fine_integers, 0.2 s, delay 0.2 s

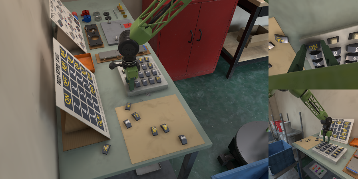R 993 -84 886, 0 1 -100, 20 -98 -1, 46. Base. Camera 1039 675 1613, -6 -71 -70, -100 9 0
99296,-8404,88637,-31207,-3119,42,4585,0,0,0

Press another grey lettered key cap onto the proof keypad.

99403,-8406,90293,-31221,-3122,48,4584,2,-4,0
